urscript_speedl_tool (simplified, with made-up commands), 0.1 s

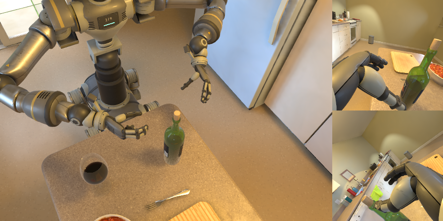R -53 743 493, 93 5 37, 37 0 -93, 45, tips 13 10 105, 20 68 105, 5 68 105, -8 34 56, -17 33 50. L 132 830 684, -50 59 -64, -74 10 67, 81, tips 13 10 103, 18 -89 104, 3 -90 105, -11 -90 102, -24 -88 86. Camera 1080, 3 81 59, 100 -3 0

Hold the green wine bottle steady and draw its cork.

right: speedl(in_tool([-0.027, 0.011, 0.053, 0.02, 0.07, 0.02]), a=5)
right: rq_move(111)
right: set_thumb([0.000, 0.000, 0.000])
right: set_index([0.000, 0.000, 0.000])
right: set_middle([0.000, 0.000, 0.000])
right: set_ring([0.000, 0.000, 0.000])
right: set_little([0.000, 0.000, 0.000])
left: speedl(in_tool([-0.129, -0.018, 0.126, 0.17, 0.66, -0.18]), a=5)
left: rq_move(0)
left: set_thumb([0.000, 0.000, 0.000])
left: set_index([0.000, 0.000, 0.000])
left: set_middle([0.000, 0.000, 0.000])
left: set_ring([0.000, 0.000, 0.000])
left: set_little([0.000, 0.000, 0.000])
